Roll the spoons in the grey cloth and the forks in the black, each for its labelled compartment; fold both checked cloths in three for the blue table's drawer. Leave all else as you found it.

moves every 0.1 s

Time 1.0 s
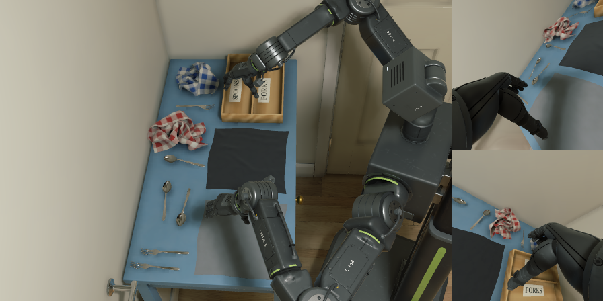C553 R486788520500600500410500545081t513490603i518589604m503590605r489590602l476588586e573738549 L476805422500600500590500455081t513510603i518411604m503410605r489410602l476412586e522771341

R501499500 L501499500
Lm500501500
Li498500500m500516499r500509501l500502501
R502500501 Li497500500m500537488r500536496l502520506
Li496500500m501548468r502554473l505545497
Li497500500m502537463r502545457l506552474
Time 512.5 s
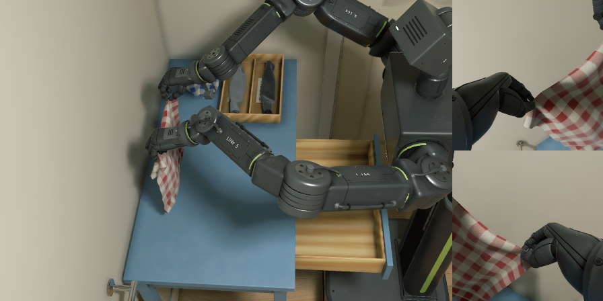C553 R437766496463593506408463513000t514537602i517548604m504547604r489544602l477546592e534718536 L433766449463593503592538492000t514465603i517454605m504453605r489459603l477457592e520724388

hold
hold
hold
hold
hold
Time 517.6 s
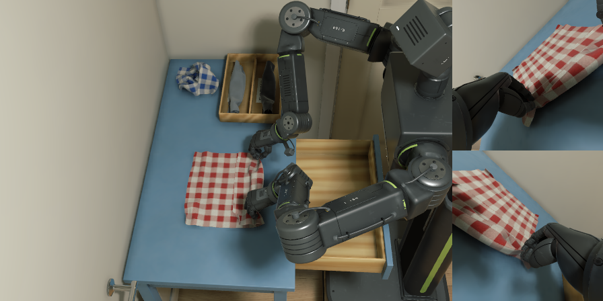C553 R500836491494600501402494519000t514537602i517548604m504547604r489544602l477546592e530746545 L495836444494600501599506491000t514465603i517454605m504453605r489459603l477457592e518753377

R517512499 L517513498
R509506499
hold
hold
L501499500
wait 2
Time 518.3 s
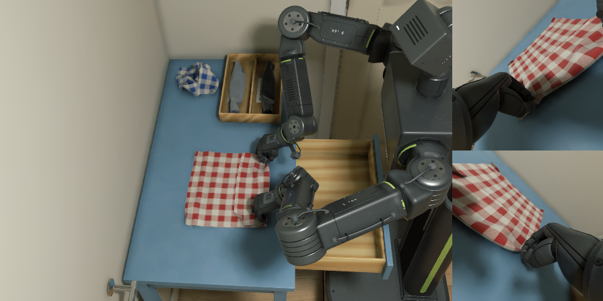C553 R504839491496600500402496519000t514537602i517548604m504547604r489544602l477546592e530749545 L500839443497600500600503492000t514465603i517454605m504453605r489459603l477457592e518756377

hold
Rt500506498i500494499m500498500r500501500l500501500 L501500500t500491497i500507498m500503499r500498500l500498500
R501500500t499497501i500499500m500502501r500505500l500505500 Lt499500500i500501499m500499500r500494500l500495500
R502501500t499491502i500503501m500504501r500507500 L502501500t499508501i500495500m500495500r500489501l500492500
Rt499491502l500506500 Lt499507501i500497500m500497500r500494500l500494500
R503501500t499488501i500507500m499507500r500507500l500508500 L502501500t499512501i500492500m500493500r500491500l500494500
Rt500495500i500502500m500502500r500502500l500504500 L502501500t500505500i500497500m500497500r500497499l500495500
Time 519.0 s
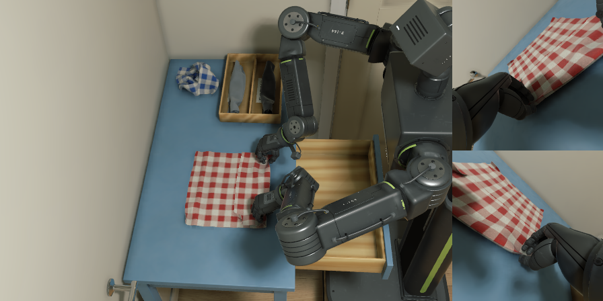C553 R504840491496600500402496519011t513528604i518551605m504552605r489552602l477553592e530749545 L500840443497600500600503491010t513472604i518450605m503449605r489450603l477449592e518756378

R502501500t500493500i500506500m500507500r500507500l500507500 L502501500t500507500i500493500m500493500r500493499l500491500
R502500500i500505500 L502500500i500495500r500494500
Rm500504500 L502500500r500495500
Ll500498500
hold
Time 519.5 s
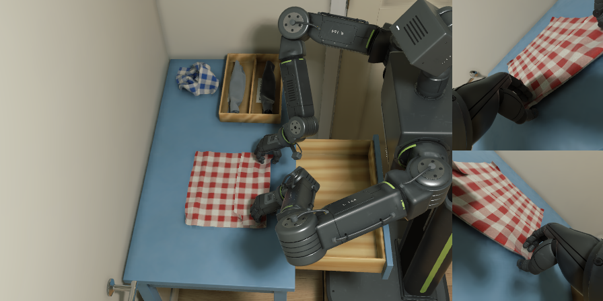C553 R504840491496600500402496519024t513521604i518558605m504558605r489559602l477560592e530749545 L500840443497600500600503492024t513479604i518442605m503443605r489442602l477441592e518756378

Rt500498500i500502500m500502500r500502500l500502500 L501499500t500503500i500498500m500498500r500498500l500497500
R501497500 L501496500
R501494500t500497500i500502500m500503500r500502500l500503500 L502493500t500503500i500497500m500497500r500498500l500497500
R502489500t500497500i500502500r500502500 L502488500t500503500m500497500r500498500l500498500
R501484500i500502500m500502500l500502500 L501485500i500498500r500498500l500498500
R493479502t500498500 L492479500
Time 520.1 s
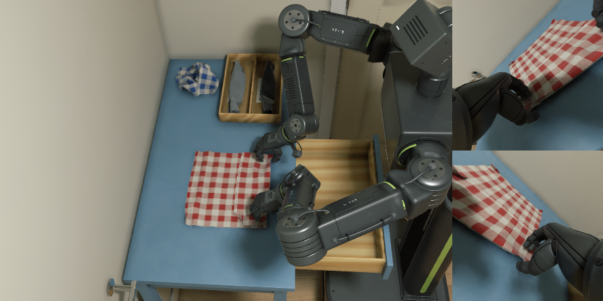C553 R505837491497600500402497519031t512518604i518561605m504561605r489562602l477563592e530747545 L501837443497600500600503492031t513483604i518439605m503439605r489439602l477437592e519755377

R483475503500499500500i500501500m500501500r500501500l500502500 L483475500i500499500m500499500r500499500
R471475505500498500500i500501500e505485504 L471474500i500499500e501477497
R462477506 L462477500e501479498
R457485508500498500500e505498508 L456485500e499484504
R455493508500498500500e504510509 L454493500e498492506
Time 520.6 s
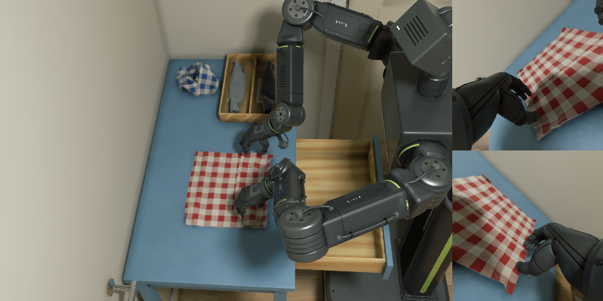C553 R493828493497600501402497517033t512517604i518562605m504562605r489563602l477565592e532741548 L489828443497600500600503492033t512483604i518438605m503438605r489438602l477436592e519747376

R452499509500497499500l500499500e501513504 L451498500500500499500e496496509
R449502510500497499500 L448502500e495499513
R446503511500497498500 L445503499500500498500e494502516
R446504510500497498500t500501500 L444504499e493504520
R447504509499497498500t501500500i500499500 L446504499500500498500e492506524
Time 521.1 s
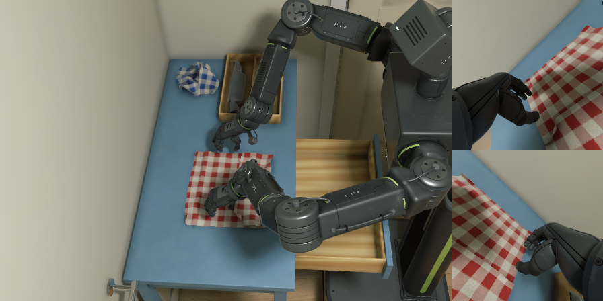C553 R471829497500600501401500513033t512517604i518562605m504562605r489563602l477564592e531744547 L466829443500600500600500491033t512483604i518438605m503438605r489438602l477436592e517746381

R449504509499497499500e490519483 L449504499500500498500
R454503508499497499500e492522485 L454504499
R461504508r500499500e492521483 L460503500500500499500
R471503506500498499500 L470503500t500495500i500502500m500501500
R480502503t499500500 L480501500t500500501i500499500m500499500
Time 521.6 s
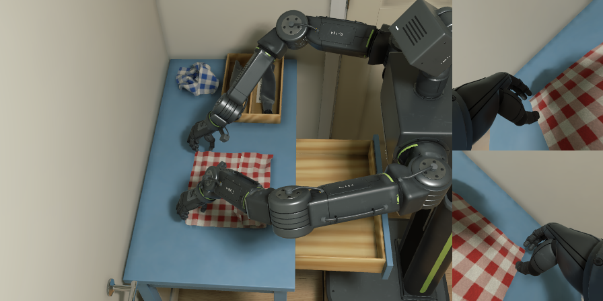C553 R452831500503600500400503509033t513517604i518561605m504562605r489562602l477564592e528751540 L447830443503600500600497491032t513482604i518438605m503438605r489438602l477436592e514749391

R490501501 L490501499500500500500i500501500m500501500
Lt500502500
L500500500
hold
hold
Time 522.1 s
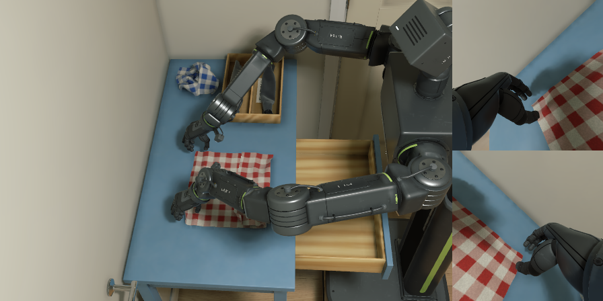C553 R449831500503600500400503509033t512517604i518561605m504562605r489562602l477564592e527752538 L444831443503600500600497491031t512483604i518439605m503439605r489438602l477436592e514751393

hold
R499504501t500502500i500499500r500499500l500499500 L499504499t500497500i500501500r500502500l500501500
R497509501t501507499i500497500m500498500r500498500l500498500 L497509499t501493499i500503500m500501500r500503500l500502500
R495515502t500501500i500499500m499500500 L495516500t500499500i500501500m500500501
R495518501t500505500i500497500m500498500l500498500 L495519500t500494499i500503500m500502500l500502500
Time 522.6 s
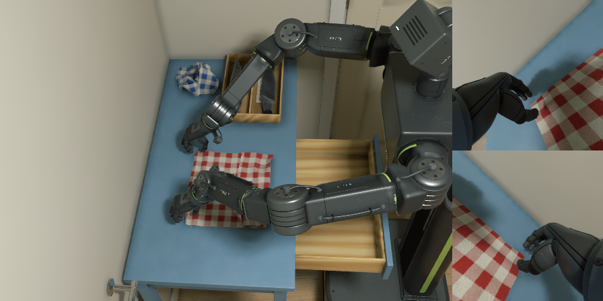C553 R448834501504600500400504509028t513520604i518560605m503561605r489560602l477562592e526754536 L443834443504600500600496491026t513479604i518441605m503439605r489440602l477438592e514753394

R497519501t500499500i500499500m500498500 L497519500t500502500i500500501
R499517500t500503500i500498500m500499500 L500517500i500499500m500501500
R501514500t500498500i500501500m500499500 L501514500t500503501i500499500m500501500
R502510500m500499500 L501510500
R502507500i500501500 L501506500i500501500
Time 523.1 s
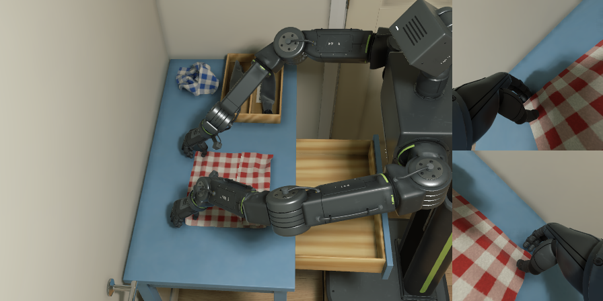C553 R447841501503600500400503509026t513520604i518559605m503559605r489560602l477561592e526759534 L442841443503600500600497491027t513480605i518441605m503441605r489441602l476439592e514759397

hold
hold
hold
Rt500501500r500496500l500496500 Lt500497499i500501500r500505500l500505500
Rt501507499i500497500m500499500r500494500l500495500 Lt500491498i500504499m500502499r500506500l500506500
Rt501513497i500494499m500497499 Lt501486496i500507498m500503499
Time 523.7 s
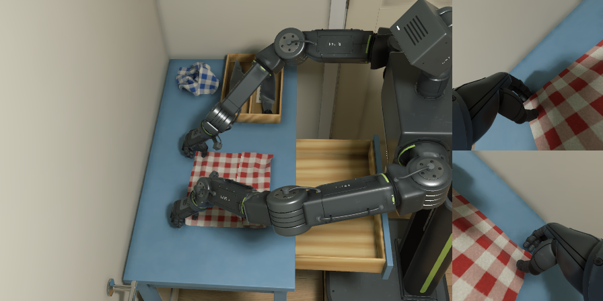C553 R447841501503600500400503509025t513521604i518559605m503558605r489557602l476558592e526760533 L442841443503600500600497491024t513478604i518441605m503441605r489444602l476442592e514760397

Rt501517495i500491498m500495499l500497500 Lt501484496i500509498m500504499
Rt501513496i500491498m500495499r500498500l500497500 Lt501489497
Rt499491503i500502501m500501501r500504500l500503500 Lt499511503i500496502m500499501r500496500l501496500
Rt499490504i500504502m500502501r501500500l501500500 Lt499510503i500495501r501500500l501500500
Rt500497502i500501501m500500501r500497500l501497500 Lt500503502i500499501m500500501r500503500l500503500
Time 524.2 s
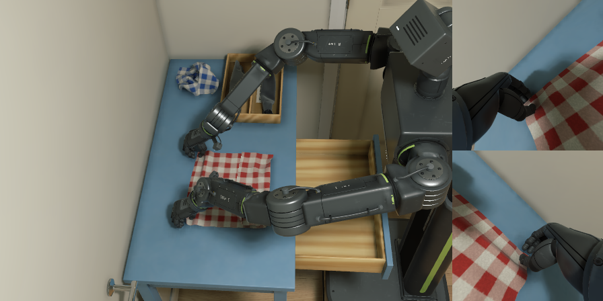C553 R447841501503600500400503509013t513528603i518553604m503555604r489556602l477557592e526760533 L442841443503600500600497491014t513472603i518447604m503444605r489444602l477442592e514760397

Rt500494501i500504501m500501501r500501500l500501500 Lt501494499i500502500m500502500
Rt500499501i500502501r500498500l500498500 Lt501488497i500505499m500503499
Rt499496501i500502501m500499501r500501500l500502500 Lt499505501i500499500m500502500r500498500l500498500
Rt500498501i500502501m500501501r500497500l500497499 Lt499506502i500498501m500500501r500499500l500500499
Rt500504499i500499500m500499500r500496500l500496499 L502500500t500501501i500500501m500500501r500502500l500502500
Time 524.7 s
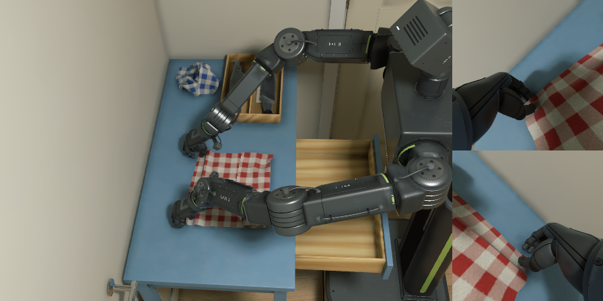C553 R447841501503600500400503509015t513526604i518553605m503554605r489553602l477555592e526760533 L442841443503600500600497491010t513470603i518448604m503446604r489447602l477445592e514760397

Rt501511497i500495499m500497499r500496500 Lt501490497i500504499m500502499
Rt502517494i500492497m500495498r500497500l500497500 Lt502485495i500507498m500504499r500503500l500503500
Lt499506501i500499500m500501500r500498500l501498500
Rt500507498i500495499r500498500l500498500 Lt499508502m500498501r501500500l501500500
Rt500506498i500495499m500498500 Lt500502501i500499501m500499501r500502500l500502500
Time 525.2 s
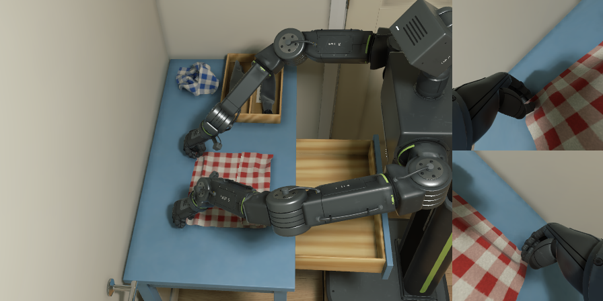C553 R447841501503600500400503509000t514538601i518549604m503550603r489549602l477550591e526760533 L442841443503600500600497491006t513468603i518450604m503448604r489449602l477447592e514760397

Lt501490497i500503499m500501500
Rt501506497i499494498m500498500r500498500l500499500 Lt502485495i500506498m500503499
Rt501507497m500498500l500498500 Li500506498
Ri499493498 Lr500501500
Li499506498
Rm500499500r500499500 Lm500502499l500501500
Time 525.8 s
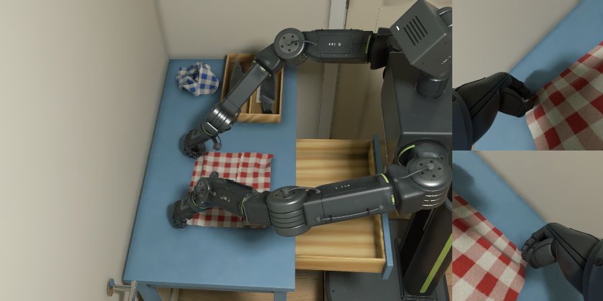C553 R447841501503600500400503509000t513538601i517548604m503548604r489546602l477548591e526760533 L442841443503600500600497491000t514461602i518451604m503450604r489452602l476450592e514760397

Rt501508497 Lr500501500
Rm500498500l500499500 Lt501491496m500502500
Ri500493498
Ri500492498r500499500
Rt501509496 Li500507498
Rm500498499r500499500l500499500 Ll501501500
Ri499492497r500499500
Lr500501500
Lm500502499
Li499507498
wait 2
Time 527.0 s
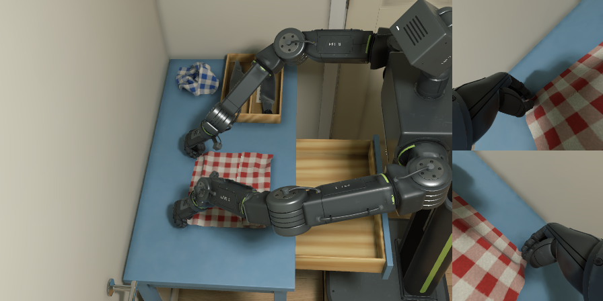C553 R447841501503600500400503509000t513539601i517548605m503546604r489544602l476546591e526760533 L442841443503600500600497491000t513460601i517452604m503452604r489454602l477452592e514760397

Lt501490496
R502499501 L502498500
R503495500 L502494500
R504489500500500501500 L504488500500500501500i500508497l500501500
R506482499 L506482500r500501500
R509478499500500502500 L509478500501500502500e499483492
R513476498500500502500 L512476499500500502500
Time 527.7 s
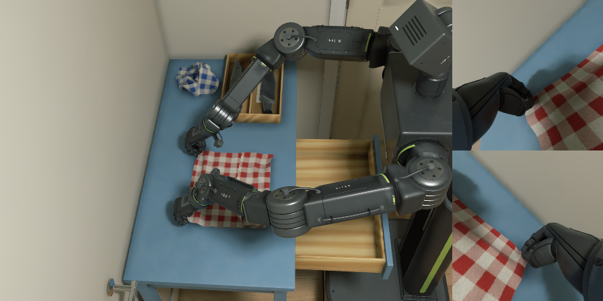C553 R448837501502600500400502509000t513539601i517548605m503546604r489544602l476546591e527756536 L443837443502600500600498491000t513460602i518452605m503452604r489455602l477453592e514756394

R517477498500500502500 L517477498500500503500
R522476498500500503500 L522477497500500503500
R526478498501500503500 L526479498501500503500
R529482497500500503500 L529482498501500503500
R530488497500500503500 L530487497
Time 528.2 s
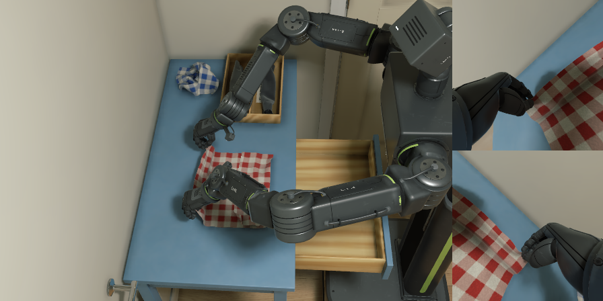C553 R457827500497600500400497509000t513539601i517548605m503546604r489544602l476546591e530748544 L452827442497600501600503491000t513460602i518452605m503452604r489455602l477453592e515747386

R530493497500501503500 L530494497500500502500e505492485
R530498498500502503500 L530498497500500503500
R531500497501503502500 L531500497500500503500
R531501497501503502500 L532501497500500503500
R531501497501503502500 L532501497500500502500
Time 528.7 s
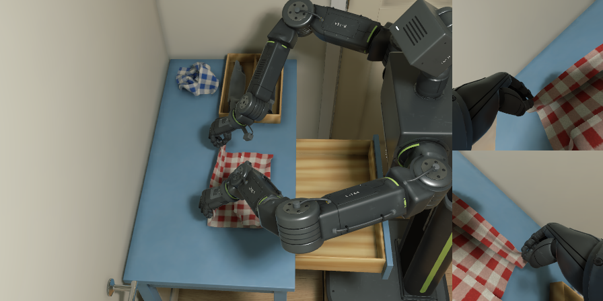C553 R469826499493600501401493512000t513539601i517548605m503546604r489544602l476546591e533747551 L464826441492600501599508491000t513460602i518452605m503452604r489455602l477453592e518745379

R531502497500502502500 L530502497500500502500
R529503498 L528503498e503503492
R528505498500501501500 L527505498500500501500e502502495
R526507498 L527507498500500501500
R526509497500500501500 L526509498
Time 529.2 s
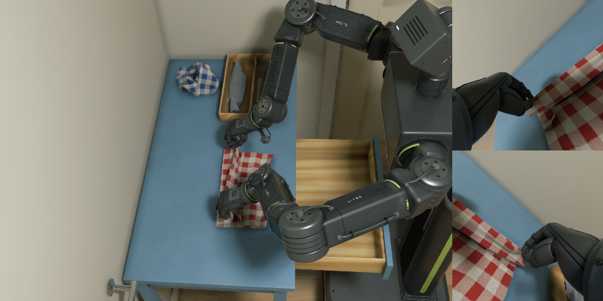C553 R481828498490600501401490514000t513539601i517548605m503546604r489544602l476546591e535749554 L476828440490599501599510491000t513460602i518452605m503452604r489455602l477453592e520747375

R525510497e501506502 L525510497e504517492
R526511497 L526511497e505521490
R527513498 L528513497e505521490
R527514497 L527514498e503517495
R525513498 L524514498e502513497
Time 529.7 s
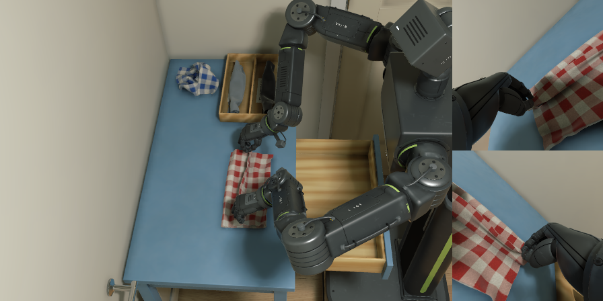C553 R491833497489599501402489514000t513539601i517548605m503546604r489544602l476546591e536752556 L486833439490599501599510491000t513460602i518452605m503452604r489455602l477453592e521754371

R519510499 L518510499e501509499
R511506499 L512506499e500505501
hold
hold
R501499500
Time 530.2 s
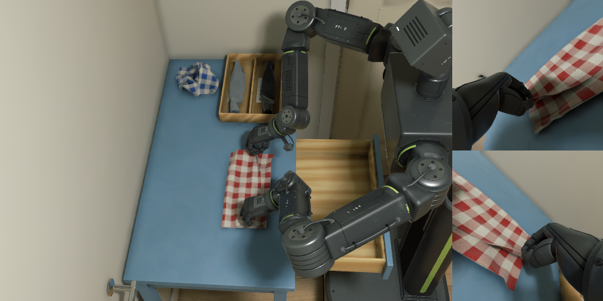C553 R496836496490599501401490514000t513539601i517548605m503546604r489544602l476546591e537754556 L491836439490599501599510491000t513460602i518452605m503452604r489455602l477453592e521756371

hold
hold
R506502500500501500500 L504502500
R510504499 L507504499
R514506499 L511506499
R515507498500501500500i500492497 L512506499
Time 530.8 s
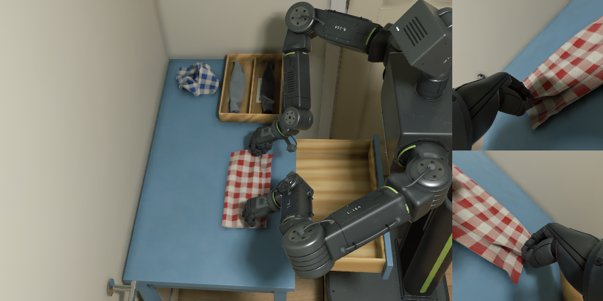C553 R499837496490599501402490514000t513539601i517548605m503546604r489544602l476546591e537755556 L493837439490599501599510491000t513460602i518452605m503452604r489455602l477453592e522757371

R512505499500502500500t501505499i500494498m500499500r500501500l500501500 L510505499t501496498i499506498m500501500r500499500l500499500
R509503499t500495502i500500499m500503501r500505500l500505501 L507503499t500506501i500501500m500498501r500495500l500495500
R505501500t500489503i500503500m500505501r500507500l501507500 Lt499512503i500497501m500497502r500493500
R504501500500501500500t500488503l500506500 L503501500t500513503m500497501l500494500
R503500500t500488501i500507501m500506500r500507500l500506500 L503500500t500513502i500494500m500495500r500494500l500494500
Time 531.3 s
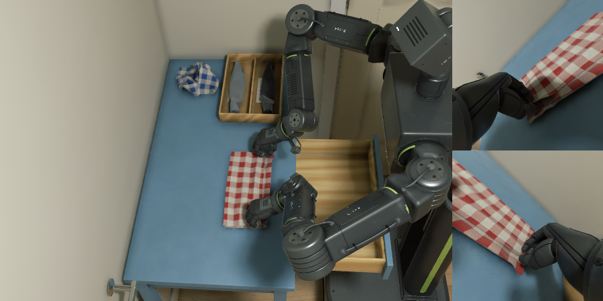C553 R502838496490599502402490517009t513529604i517550605m503551605r489550602l477552592e537757556 L495838438490599501599510491009t513471604i518449605m503449605r489449602l477447592e522758370

R503500500t500495501i500503501m500502501r500503500l500503500 L504500500t500505501i500498500m500498500r500498500l500497500
R504499499500501500500t500495500i500505500m500504500r500505500l500505500 L505499500t500505500i500496500m500496500r500496500l500496500
R506499499t500498500i500502500 L506499499t500502500
R508499499500502500500t500496500i500504500m500504500r500504500l500504500 L508499500t500504500i500496500m500496500r500496500l500496500
R509499498t500498500i500502500m500502500r500502500l500502500 L509499500t500502500i500498500m500498500r500498500l500498500
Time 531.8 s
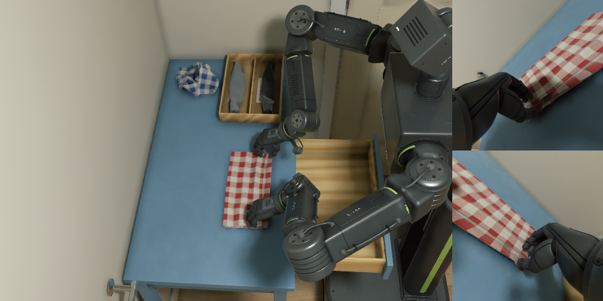C553 R504838496490599502402490518021t513523605i517556605m503556605r489557602l477558592e537758556 L497838438490599501599510491021t513478605i518444605m503444605r489443602l477442592e522759370

R508498498500501499500t500497500i500503500m500503500r500503500l500503500 L509499501500500499500t500503500i500497500m500497500r500497500l500497500
R506497497 L507497501500500498500
R504493496500500498500t500497500i500503500m500503500r500503500l500503500 L504493503t500503500i500497500m500497500r500497500l500497500
R502488493500500497500 L502488505500500497500e497488503
R500485492499500497500t500497500i500503500m500503500r500503500l500503500 L502485506500500497500t500503500i500497500m500497500r500497500l500497500
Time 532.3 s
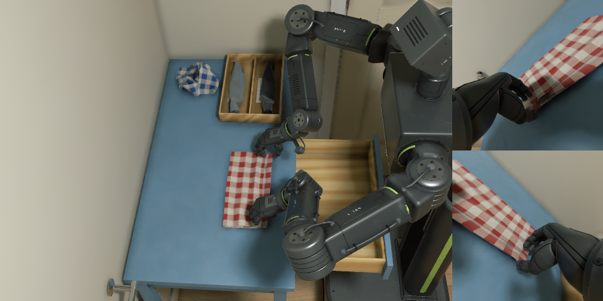C553 R505836494493600502402492519028t512519605i517560605m503560605r489560602l477562592e536757555 L499836439493600501599507491028t513481605i518440605m503440605r489440602l477438592e522758370

R499484492499500497500 L502484506500500497500
R500489494 L501488504
hold
R501498499
hold
hold
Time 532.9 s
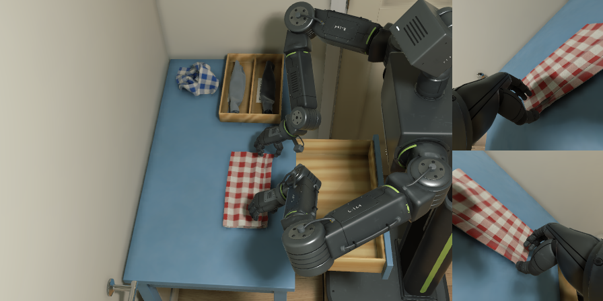C553 R505832492495600501402495519031t512518605i517561605m503562605r489562602l476564592e535754554 L500832441495600501599505492031t512482605i518439605m503438605r489438602l477437592e521755371

hold
R493508501500498500500i500499500m500499500r500499500l500499500 L492509500i500501500m500501500r500501500l500501500
R486517501500497500500 L485517499
R486521501500497500500 L485520499
R492518501t500501500 L492517499t500499500
R498512500 L498513500
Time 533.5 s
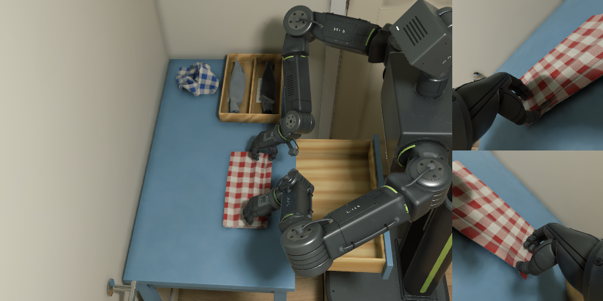C553 R501838492495600501401495516031t512518605i517560605m503561605r489561602l476563592e535757553 L495838440495600501600505492031t512483605i518440605m503439605r489439602l477438592e521758372

R501509500 L501510500
R502507499 L502507500
R501505500 L501505500
Le498498504
hold
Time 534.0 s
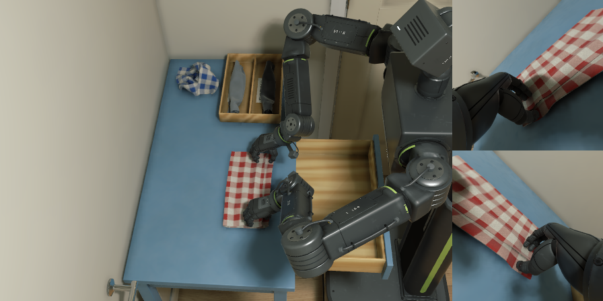C553 R501841492495600501401495516029t512519604i517560605m503561605r489561602l476563592e535759553 L495841441495600501599505491029t512481604i518440605m503439605r489439602l477438592e521760373

Rt501499500 Lt500501500
hold
Rm501500500
hold
Rt500502500i500499500r500495500l500496500 Lt500498500i500501500r500504500l500504500
Rt501509498i500496499m500498499r500494500l500494500 Lt501491498i500505499m500502499r500506500l500506500
